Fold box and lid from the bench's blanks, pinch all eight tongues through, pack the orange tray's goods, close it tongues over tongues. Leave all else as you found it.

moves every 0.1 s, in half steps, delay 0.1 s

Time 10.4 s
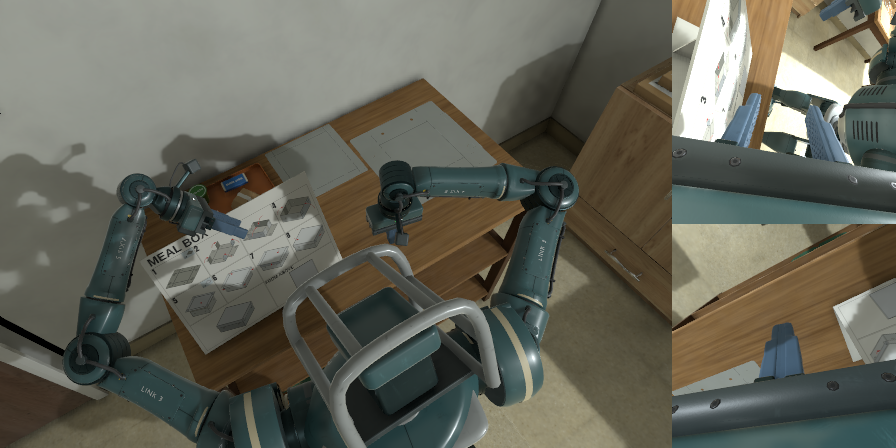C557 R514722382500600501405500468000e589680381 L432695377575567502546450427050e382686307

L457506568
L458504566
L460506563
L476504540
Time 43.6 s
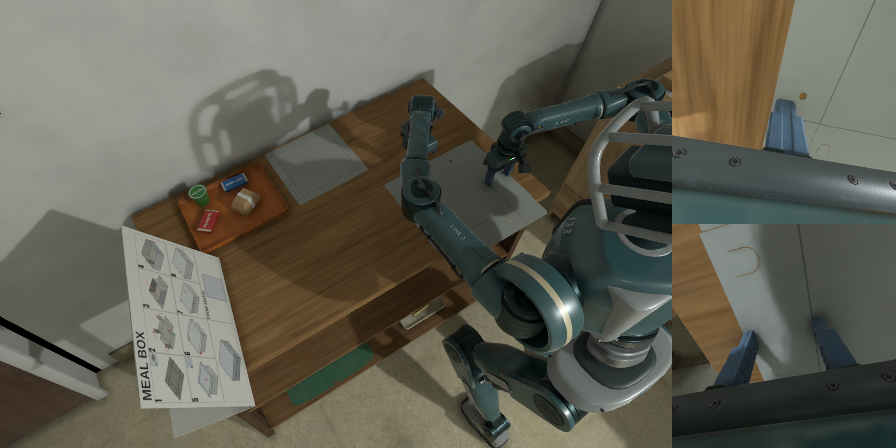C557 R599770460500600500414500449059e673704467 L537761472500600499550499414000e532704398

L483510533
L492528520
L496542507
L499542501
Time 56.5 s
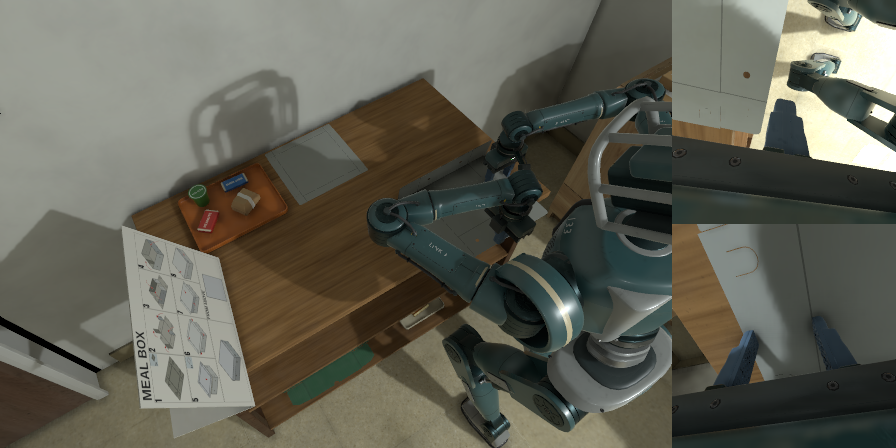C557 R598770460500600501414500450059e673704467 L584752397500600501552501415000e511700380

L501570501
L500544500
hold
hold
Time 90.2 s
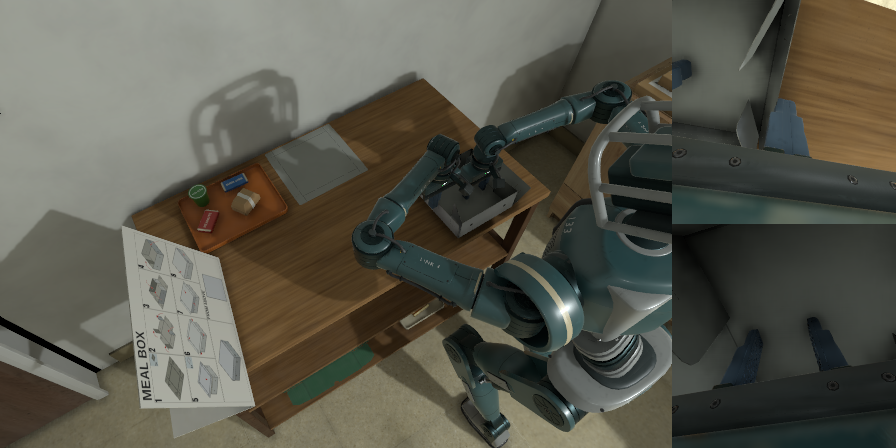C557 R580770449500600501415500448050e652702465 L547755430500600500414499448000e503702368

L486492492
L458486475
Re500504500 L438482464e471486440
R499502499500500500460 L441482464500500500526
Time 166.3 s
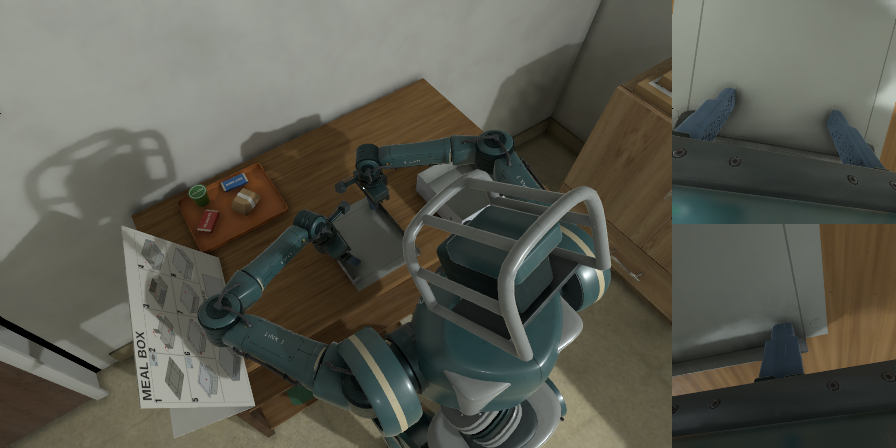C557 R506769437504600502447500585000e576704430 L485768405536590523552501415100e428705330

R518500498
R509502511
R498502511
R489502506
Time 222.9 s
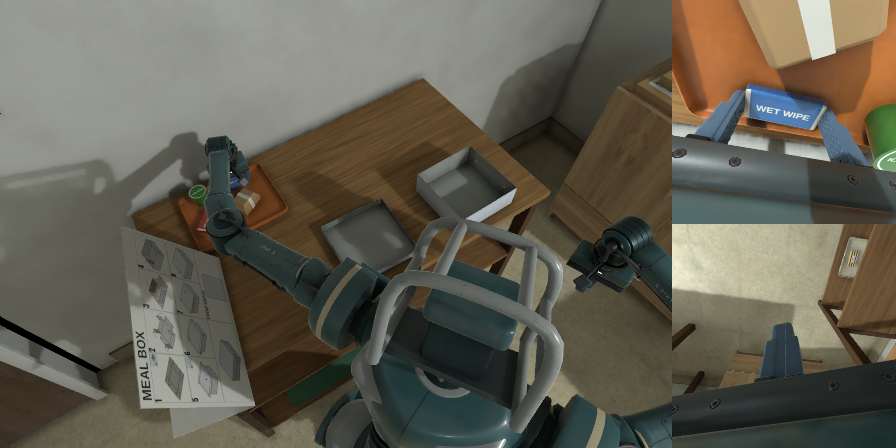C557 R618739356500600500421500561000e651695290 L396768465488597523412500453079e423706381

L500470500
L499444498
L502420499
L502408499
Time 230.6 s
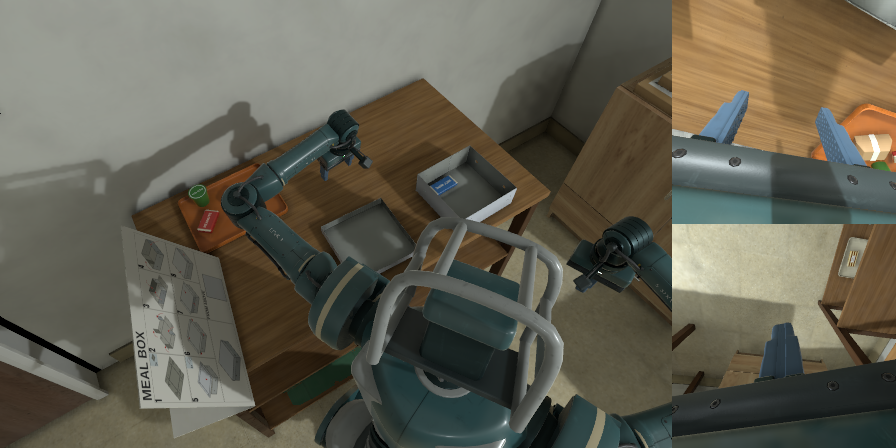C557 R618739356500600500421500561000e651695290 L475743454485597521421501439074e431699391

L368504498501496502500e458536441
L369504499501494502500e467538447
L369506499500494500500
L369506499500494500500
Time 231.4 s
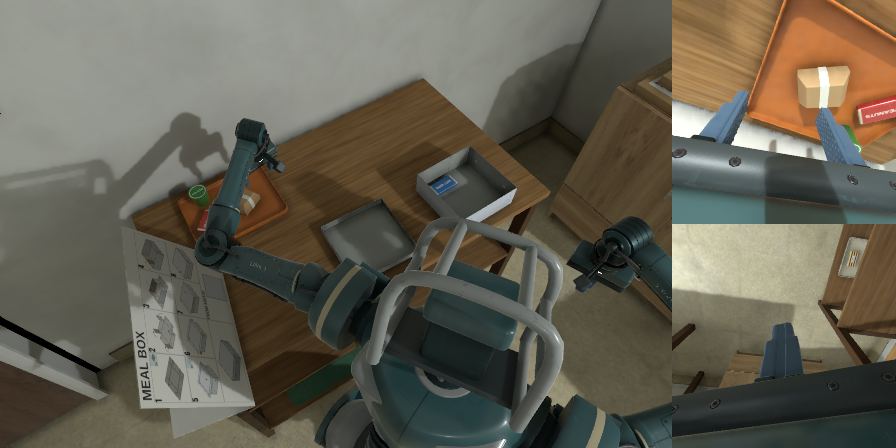C557 R618739356500600500421500561000e651695290 L418745453483597519426500433074e418710371

L367504500e502494504
L369504501501496502500e507490514
L377504502502494504500
L384502503502494504500
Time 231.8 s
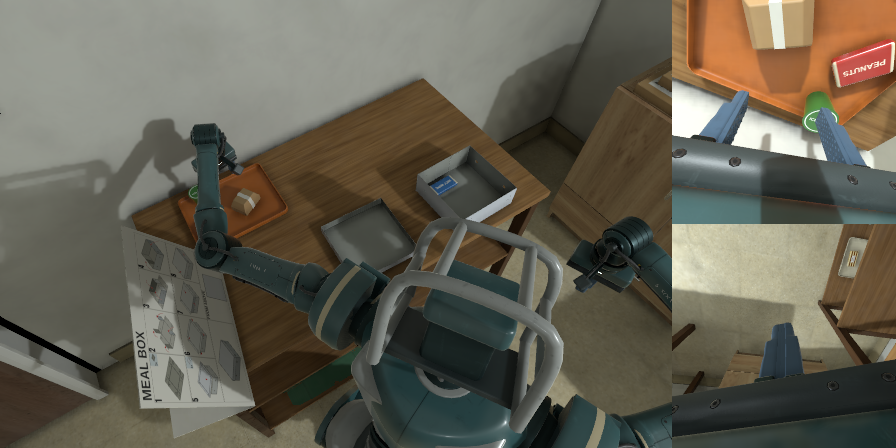C557 R618738356500600500421500561000e651695290 L390746452483597518428500430074e418710372

L417508503501496502500
L463520502
L493518503
hold
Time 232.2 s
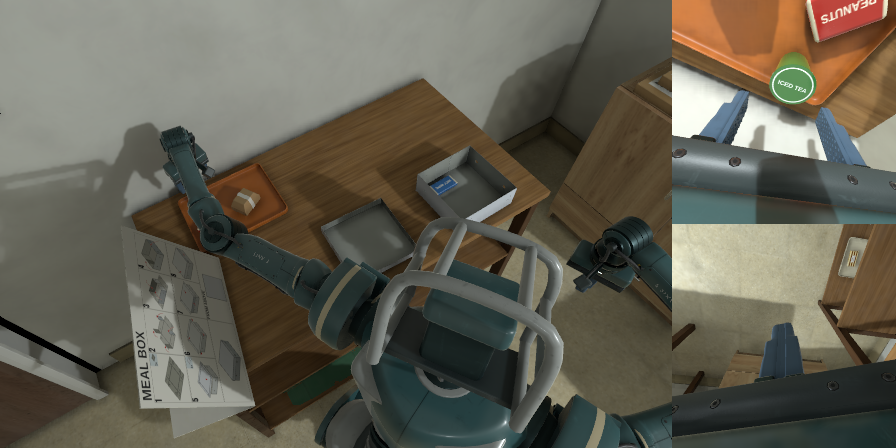C557 R618739356500600500421500561000e651695290 L373749451482597517430500429074e421705378

L501500502
L501500502
hold
L496516497
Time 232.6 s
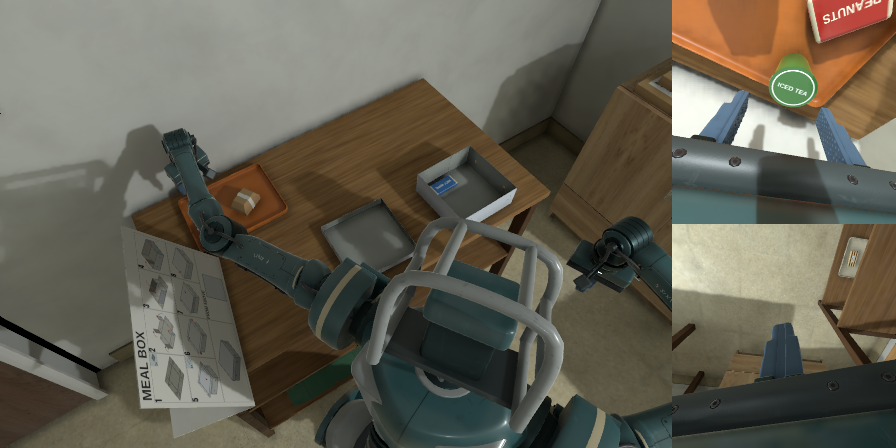C557 R618739356500600500421500561000e651695290 L373750452482597518430500428074e421706378

L491538491
L490552489
L496550495e499518494
L500538500
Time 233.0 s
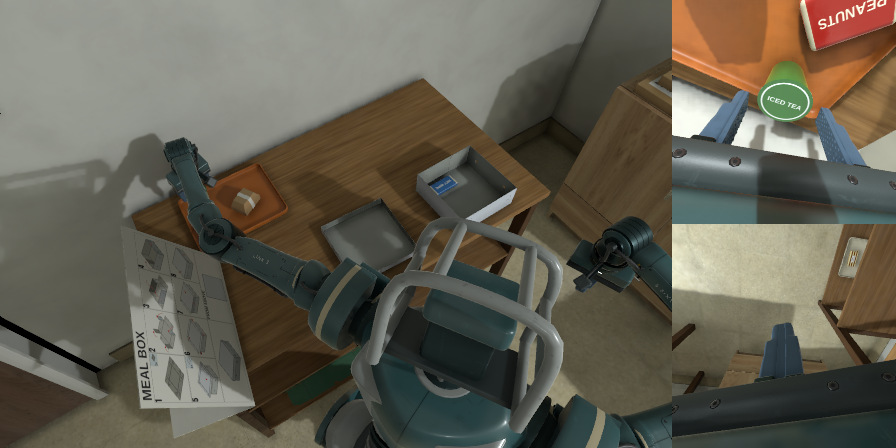C557 R618738356500600500421500561000e651695290 L372758450481597517430499428074e420707376

L500524500
L500512500
hold
hold
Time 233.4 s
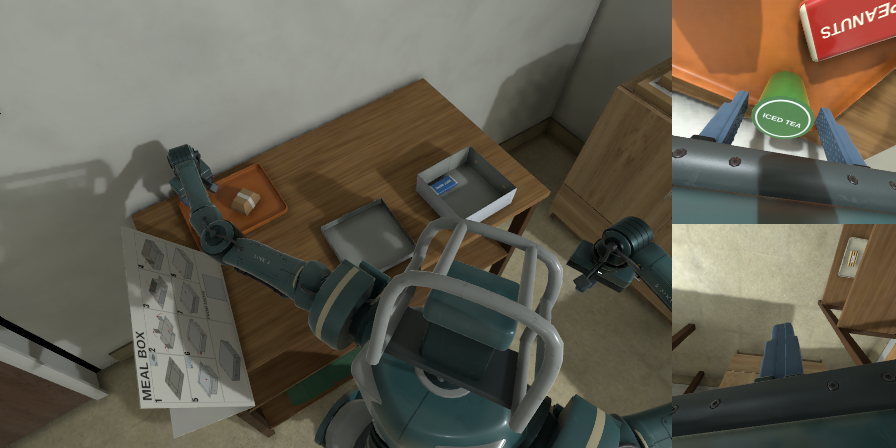C557 R618739356500600500421500561000e651695290 L372763450481597518430500428074e420709376

L500500500500500500472
L500500500
hold
hold
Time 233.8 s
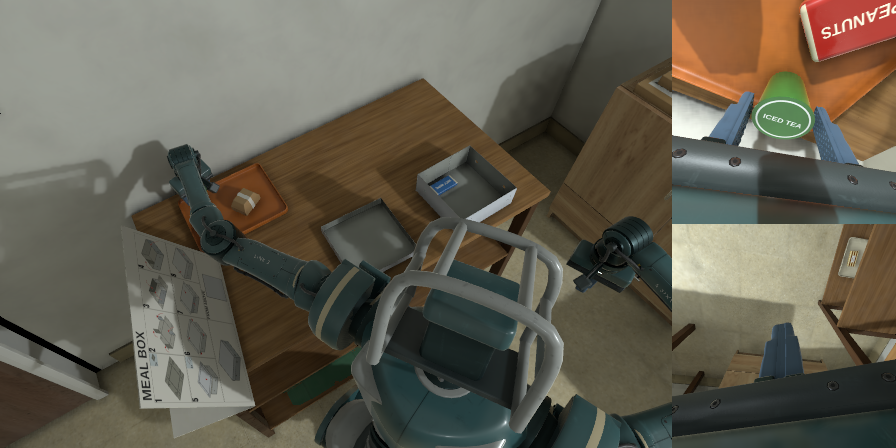C557 R618739356500600500421500561000e651695290 L372763450481597518430500428059e420709376

hold
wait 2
L500492500500500500490
L500478500
L502452499
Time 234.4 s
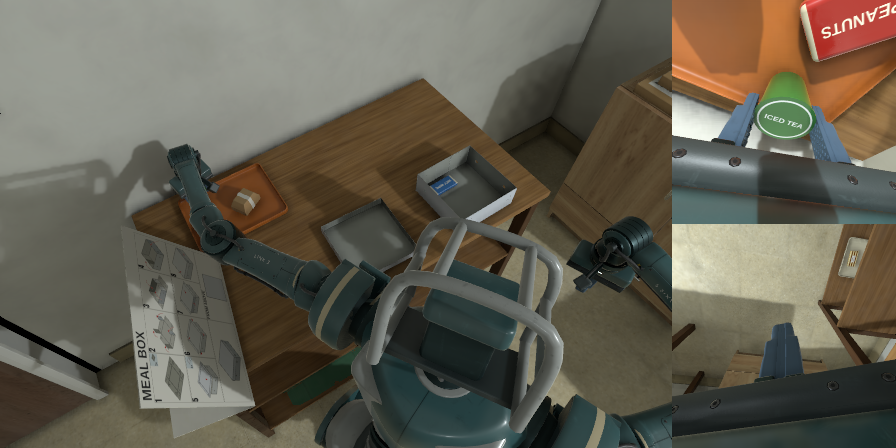C557 R618739356500600500421500561000e651695290 L372762450481597518430500428053e420709376

L502426499
L500408500
L501404502
L501430502
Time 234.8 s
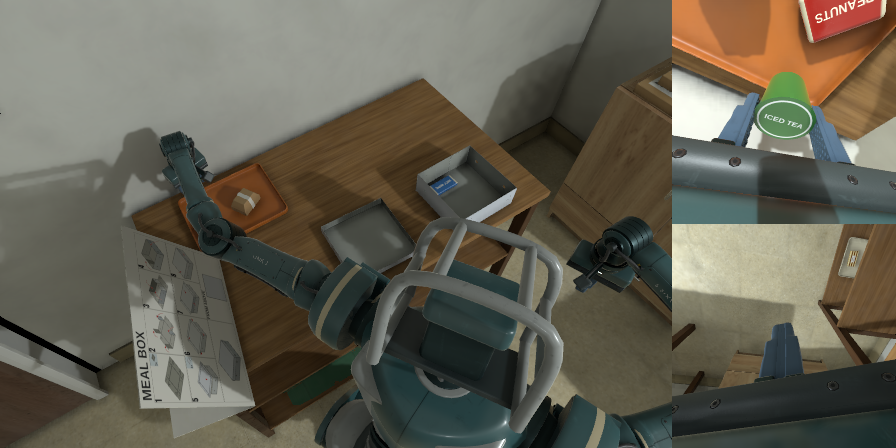C557 R618739356500600500421500561000e651695290 L372751450482597518430500428053e420706377

L500470500
hold
hold
L507498501502502499500
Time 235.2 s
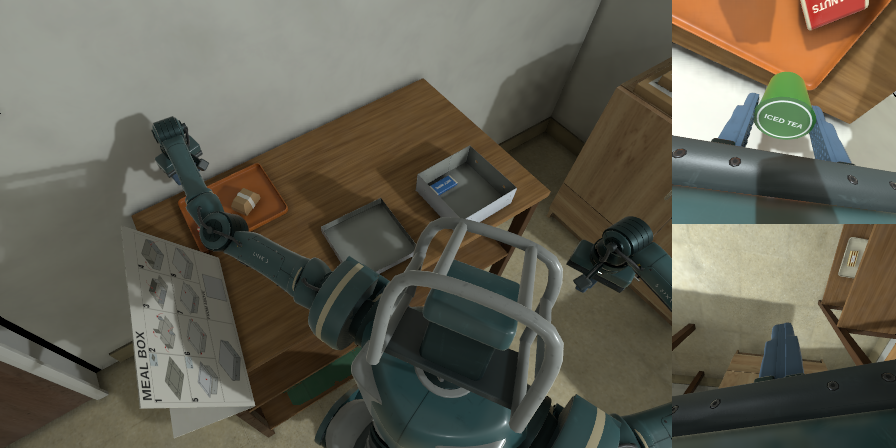C557 R618739356500600500421500561000e651695290 L372739450481597517430500428053e421703379

L548496503500508500500e488522475
L594498506498514501500e482534462
L623498507497518499500
L634498506498518496500
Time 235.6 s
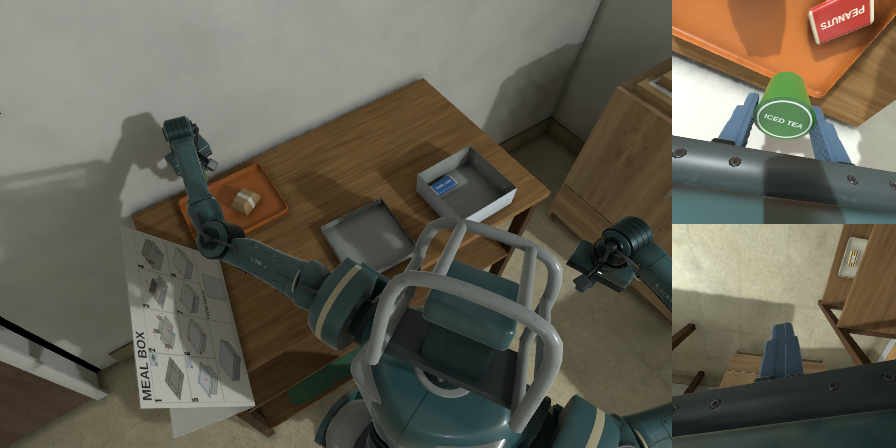C557 R618739356500600500421500561000e651695290 L381739451481596519427499432053e419707375

L639496506496520497500
L639496508496520497500
L638496509496520497500e507498514
L638498509498520496500e510496522
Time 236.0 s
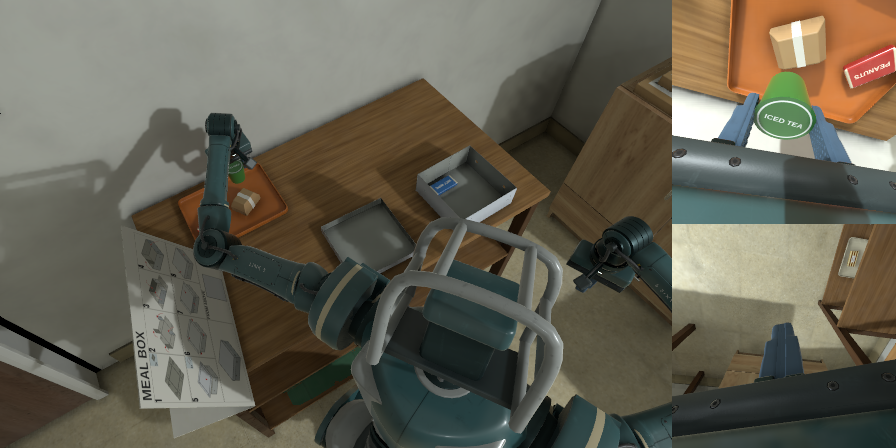C557 R618739356500600500421500561000e651695290 L410738453485597520418499443053e418708372

L638496509498522496500e514488529
L639496508499522498500e517480536
L638496509499520498500e525480543
L638496509499520498500
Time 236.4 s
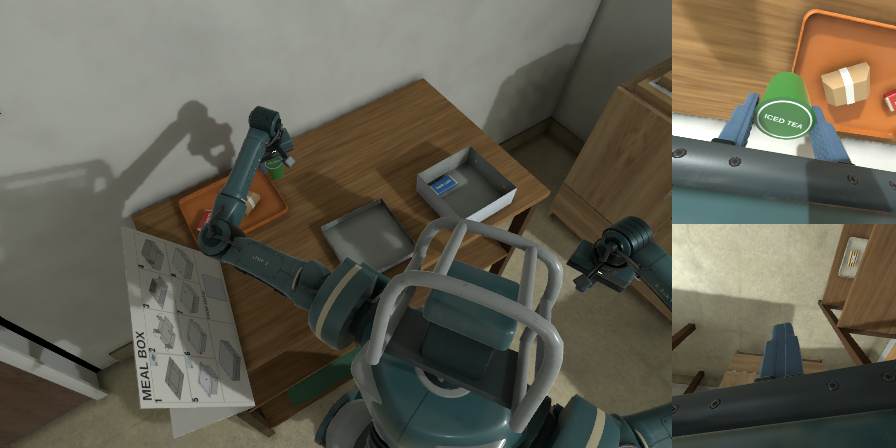C557 R618739356500600500421500561000e651695290 L439737455489597521410499456053e420706377

L639494510499520498500
L638498509498520501500
L636498510500520500500
L636502510501520497500
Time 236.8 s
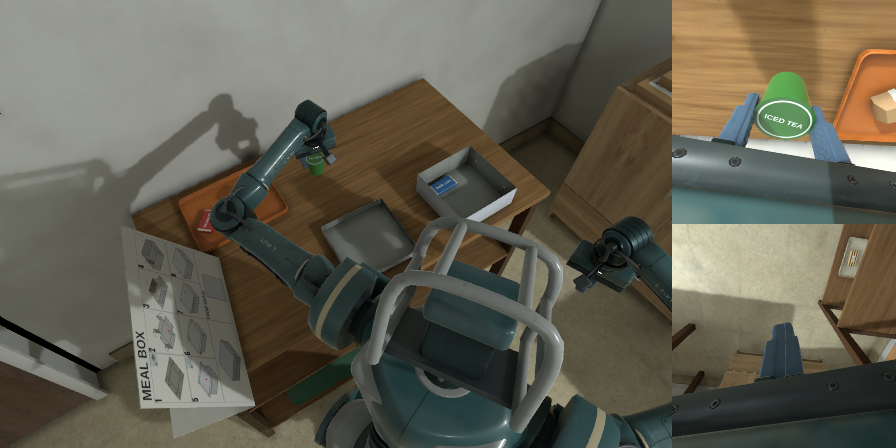C557 R618739356500600500421500561000e651695290 L468737458492597521405499469053e428700388

L636502510501520497500
L636502510502520499500
L636504510502520499500
L636504510502520499500e589472550
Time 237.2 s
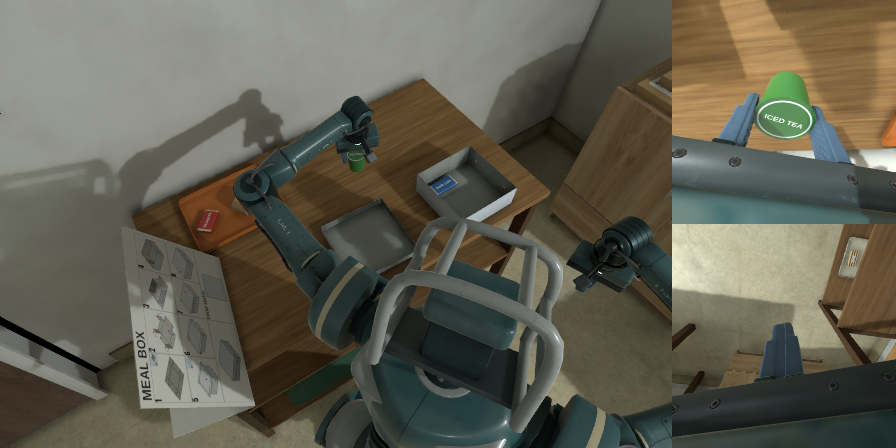C557 R618739356500600500421500561000e651695290 L497738460496597523401500484053e441693400

L636504510502520499500e598472546
L636502510502520499500e601476538
L634502510502520499500
L635502512502520499500
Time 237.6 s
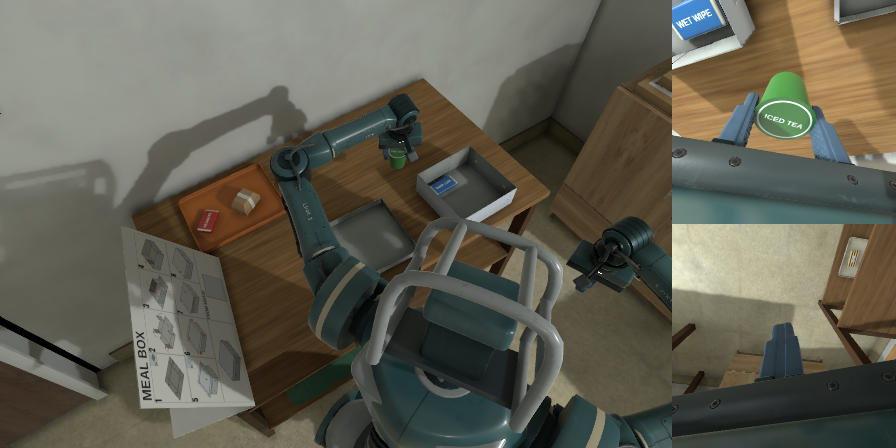C557 R618739356500600500421500561000e651695290 L526739462500597523400500498053e462687410

L636504510502520499500
L638504509504520498500
L637502511504520500500
L635502512504520500500
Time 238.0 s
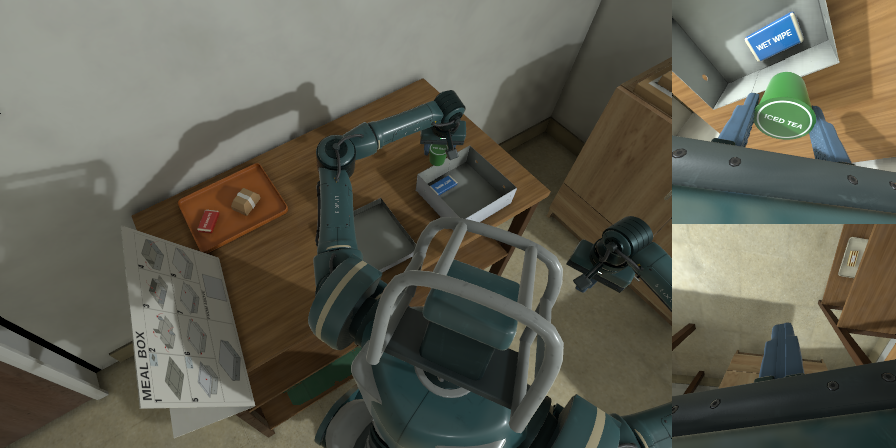C557 R618739356500600500421500561000e651695290 L551740464503597523401500511053e488687414

L597502506504514498500
L542500504
L504496505502502499500
hold
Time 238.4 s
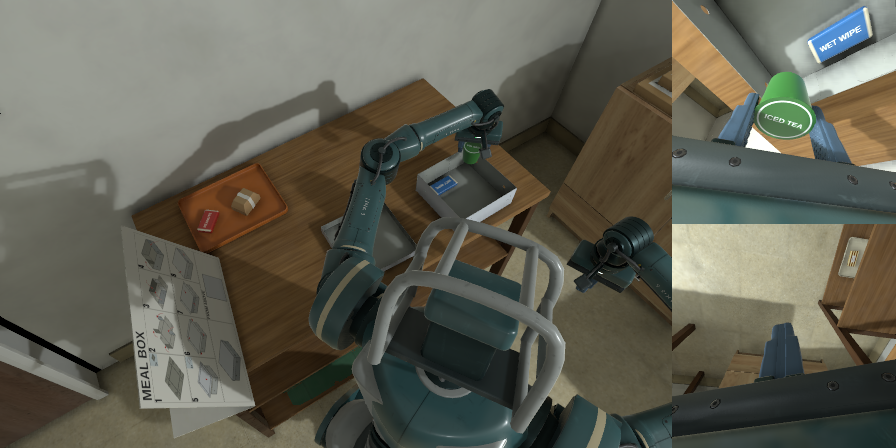C557 R618739356500600500421500561000e651695290 L575741465506597525403500522053e508688412

hold
L498522501
L497556499
L497580499
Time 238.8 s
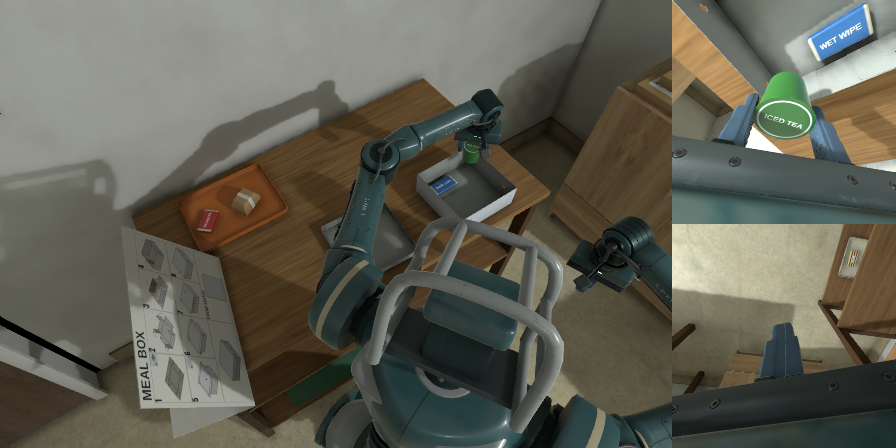C557 R618738356500600500421500561000e651695290 L574742465506597525403500523053e508689412

L497582499
L497570499
L499556498
L500536500
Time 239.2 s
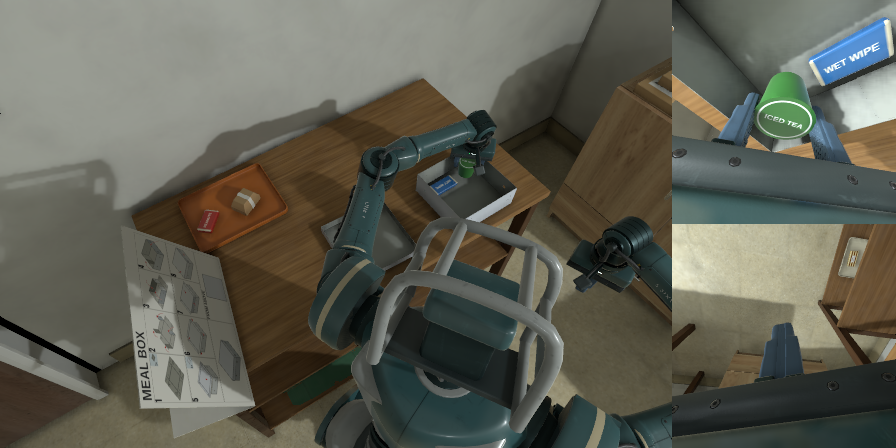C557 R618739356500600500421500561000e651695290 L574759465506597525403500523053e507696413

L500520500
L500508500
L500502500500500500510
L500500500500500500508
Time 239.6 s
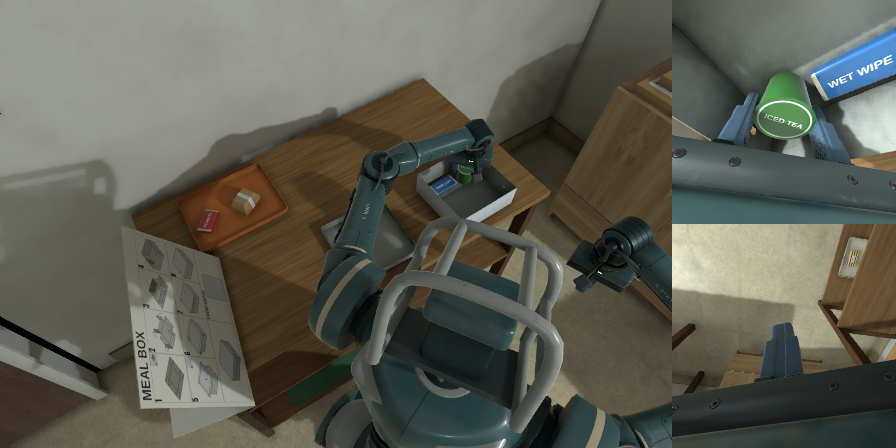C557 R618739356500600500421500561000e651695290 L574764465506597525403500523053e508699413

hold
hold
hold
L500476500
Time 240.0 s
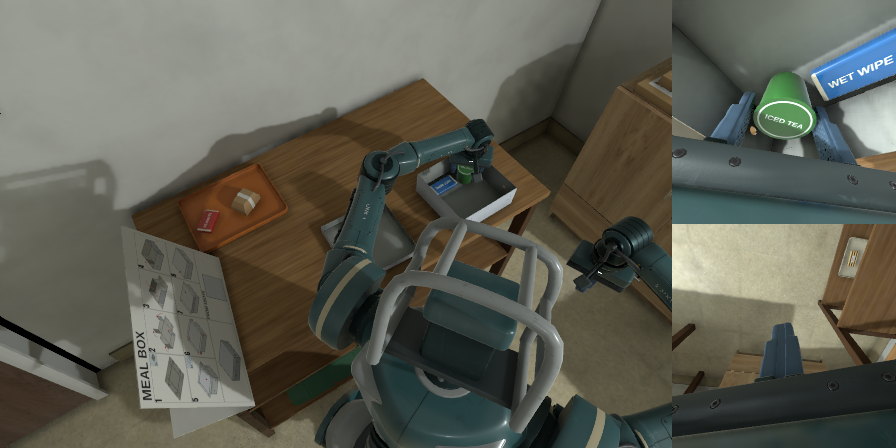C557 R618739356500600500421500561000e651695290 L574764465506597525403500523061e508699413

L500442500
L500418500
L499416498
L500440500
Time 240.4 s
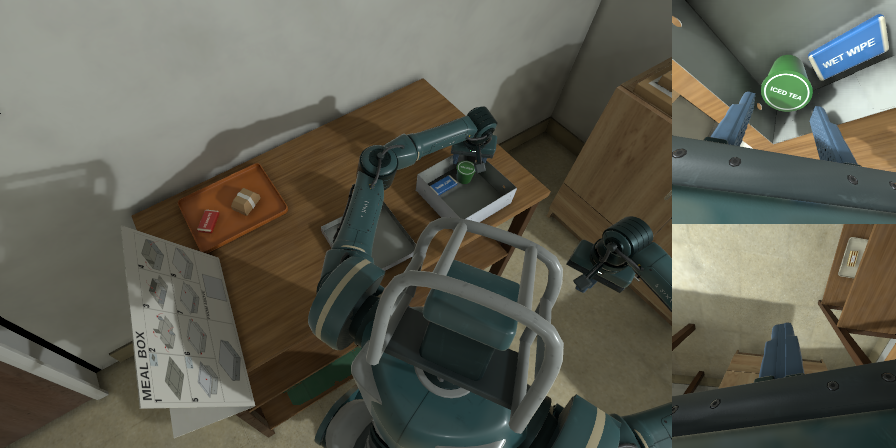C557 R618739356500600500421500561000e651695290 L574752465506597525403500523061e507694413

L500474500
hold
hold
L446498490497474495504e441484511
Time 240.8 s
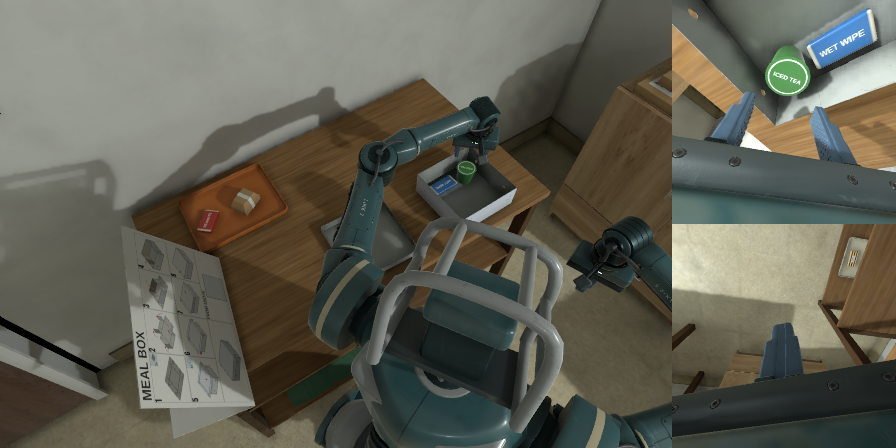C557 R618739356500600500421500561000e651695290 L574746465506597525403500523061e507691413

L393498481493450490500
L363496480491440486500
L367498478491440486500
L369496477489438487500
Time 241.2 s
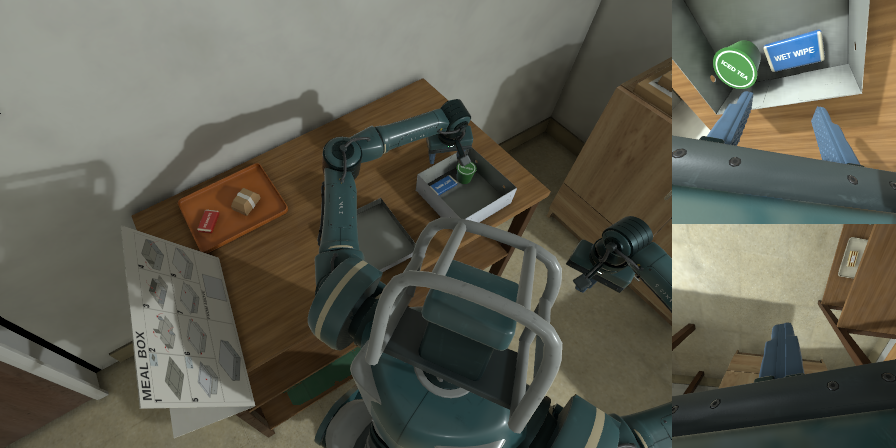C557 R618738357500600500421500561000e651695290 L553745461505597523401508490065e488688415

L368496475490438489500
L368496475490438489500
L368498475490438489500
L369496477491438491500
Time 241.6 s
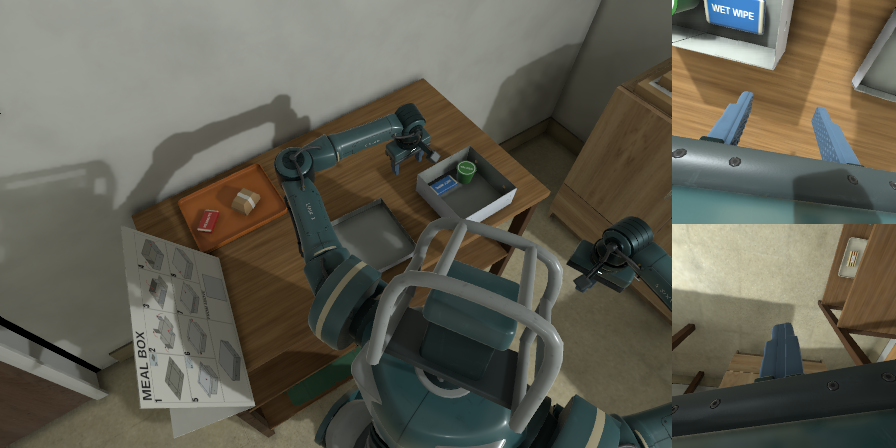C557 R618739356500600500421500561000e651695290 L526744456505598519416514447065e461690410

L369496477491438491500
L369496477491438491500
L369496477492438493500
L371498478492438493500
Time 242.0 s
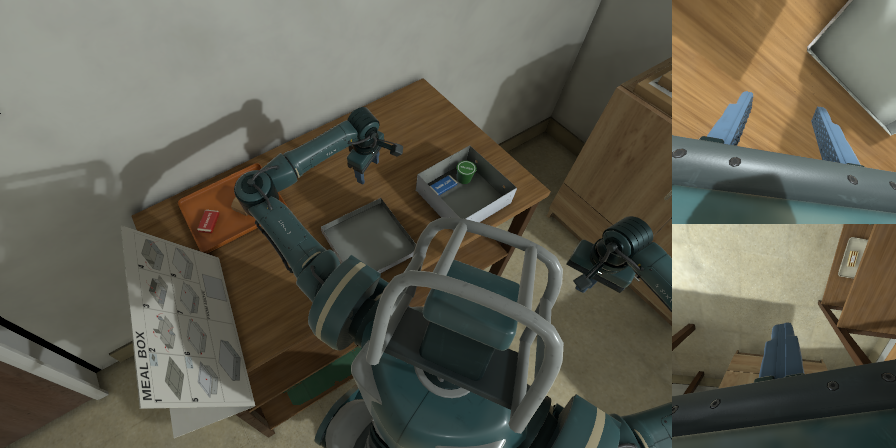C557 R618739356500600500421500561000e651695290 L498743452504599516449516415065e439695399

L371500478492438493500
L371500478493438495500
L371502478493440495500
L371504478493440495500e459532433
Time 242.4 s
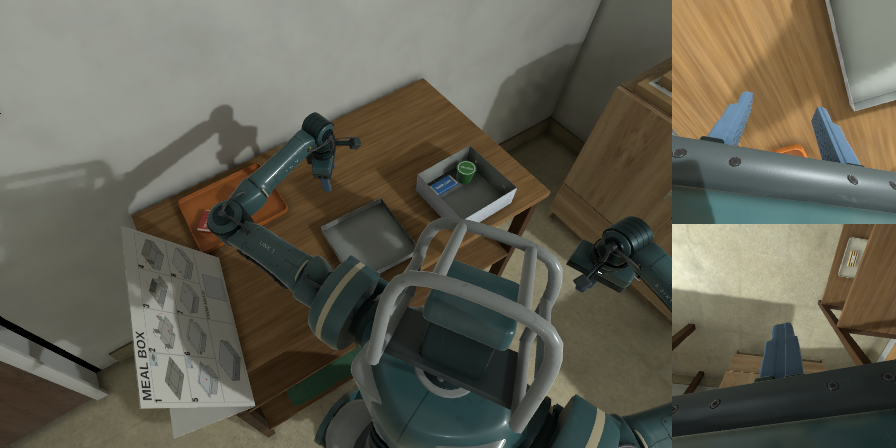C557 R618739356500600500421500561000e651695290 L470743447503599512492512401065e425702384

L371506478491438495500e469538442
L372506480492438497500e476532445
L372506480492438497500
L371508478495440498500e480504454
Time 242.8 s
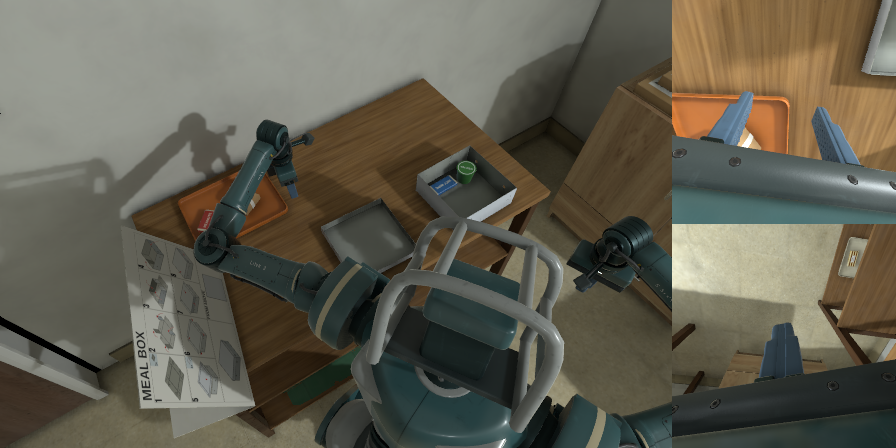C557 R618738357500600500421500561000e651694290 L443744442502600508537507407065e418709371

L371508478495440498500e482494458
L371506478493438499500e485480465
L372504480493438499500e491484478
L371506481494438501500
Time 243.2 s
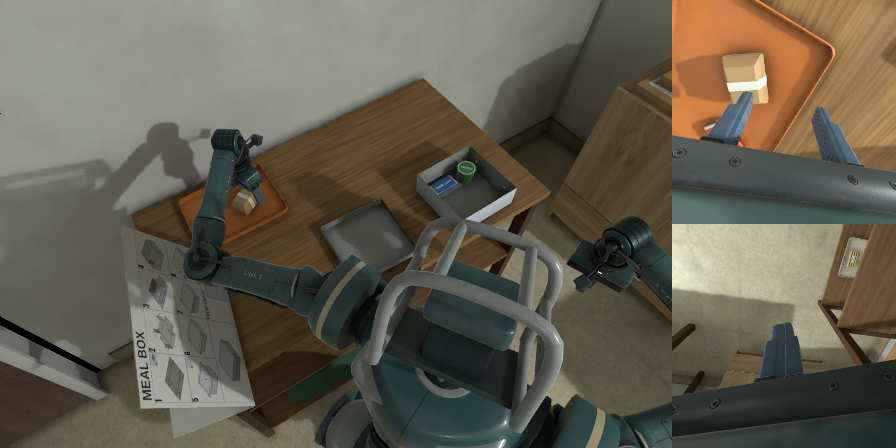C557 R618738356500600500421500561000e651695290 L415745437502600504574501433065e414708362

L371506481496438502500
L371506481495438503500
L380508483495444503500
L426516489496466502500
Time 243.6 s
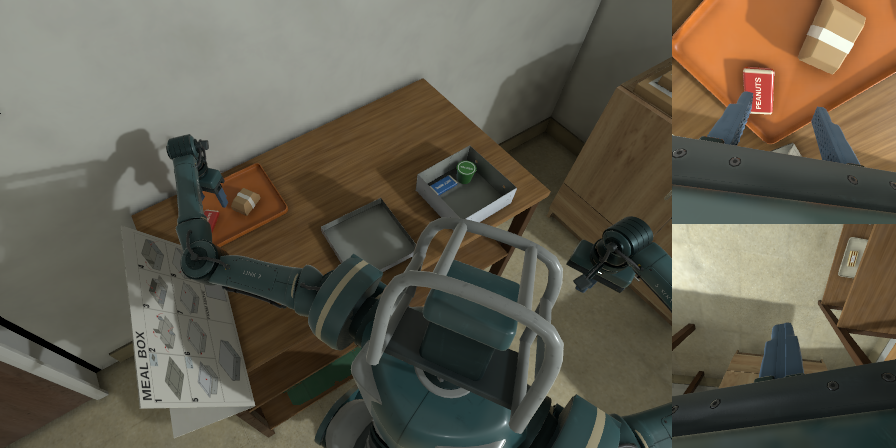C557 R618739356500600500421500561000e651695290 L388746432501600500596499473065e413705362

L472524498499488503500e503508507
L497518504501498502500
hold
hold
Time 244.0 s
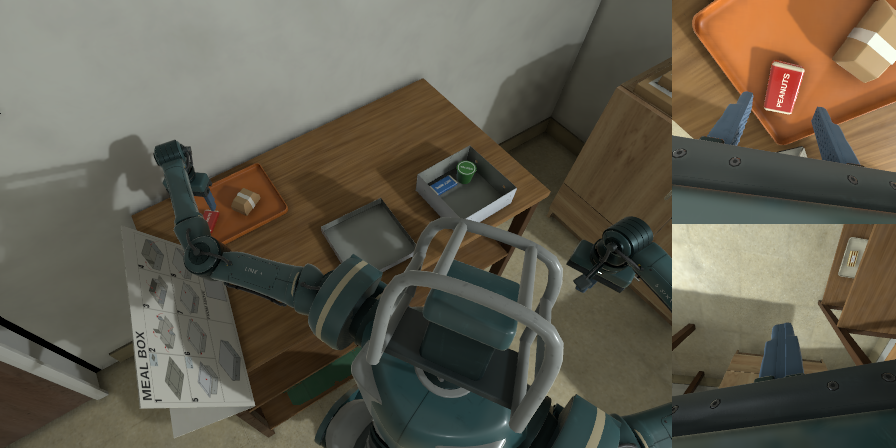C557 R618739356500600500421500561000e651695290 L382750431500600500599499483065e414706365

hold
L498544496
L497584490
L496586491e499526485
L499558498
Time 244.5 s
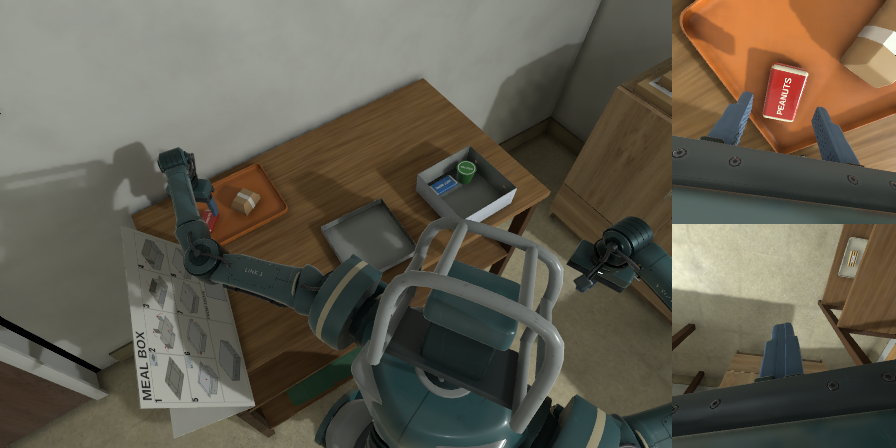C557 R618739356500600500421500561000e651695290 L381759430500600500599500483065e414707363

L501532502
L500518500
L500508500
hold
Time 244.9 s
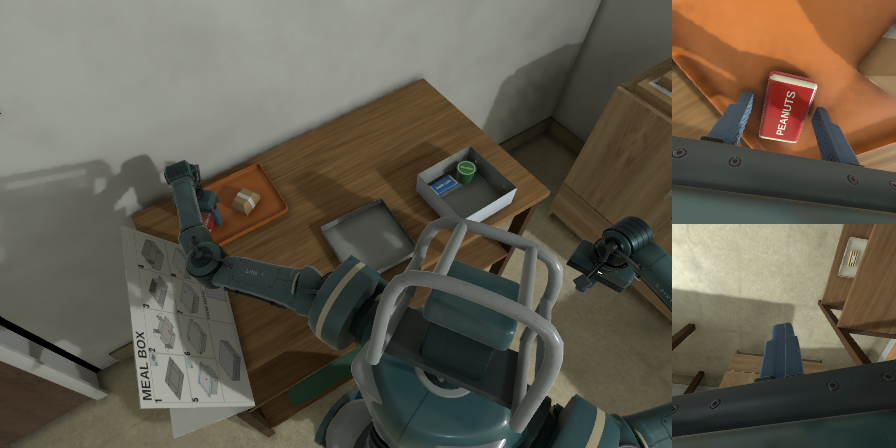C557 R618739356500600500421500561000e651695290 L381768429500600500599500483065e414710363

L500500500
L500500500500500500471
hold
hold
hold
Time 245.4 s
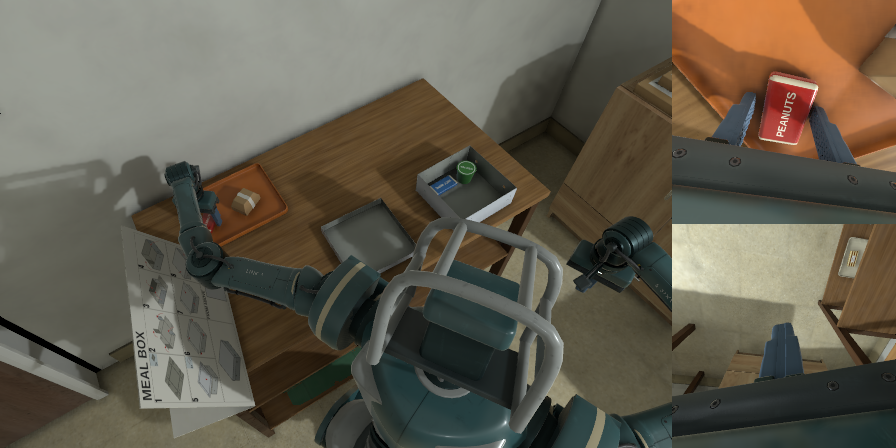C557 R618739356500600500421500561000e651695290 L381768429500600500599500483055e414710363

hold
hold
L500498500
L500486500
L500470500500500500490
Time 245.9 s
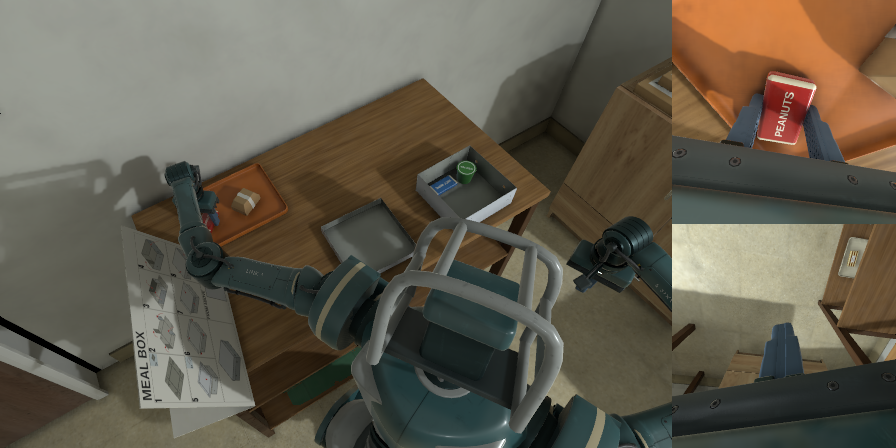C557 R618739356500600500421500561000e651695290 L381768429500600500599500483044e414710363

L499442498
L500418500
L502406499e500480509
L502412499
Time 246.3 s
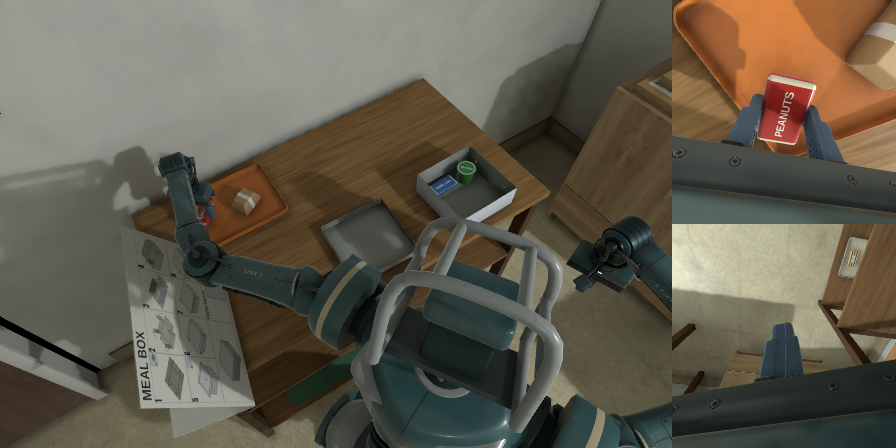C557 R618739356500600500421500561000e651695290 L381756429500600500599500483044e414707362

L500446500
L500480500
hold
hold
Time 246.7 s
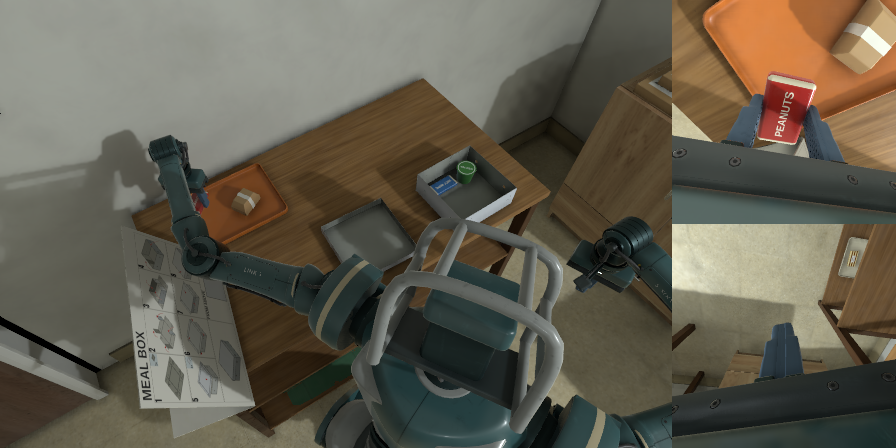C557 R618739356500600500421500561000e651695290 L381744429500600500599500483044e414704364

L553498503500508500500
L605498507500514500500e489498463
L631498508500516500500e490486469
L631498505499514498500e495486485
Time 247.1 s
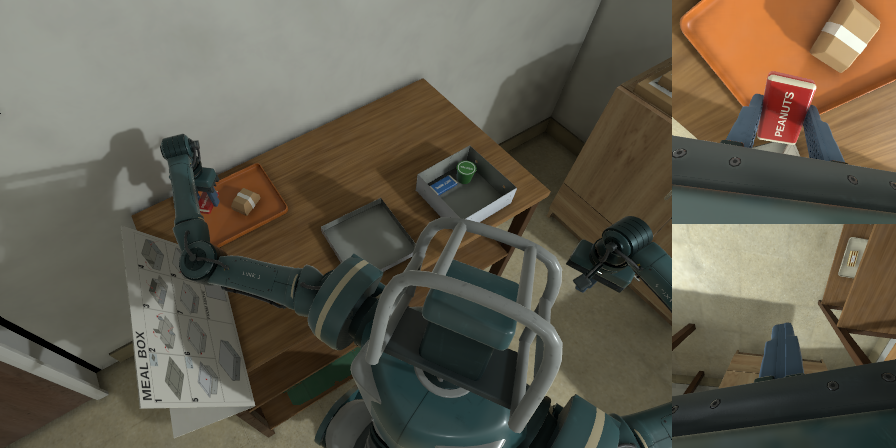C557 R618738356500600500421500561000e651695290 L392744430499600500598501478044e413704360

L630498506499514498500
L630498506499514498500
L631496508499516498500
L631496508499516498500e512500539
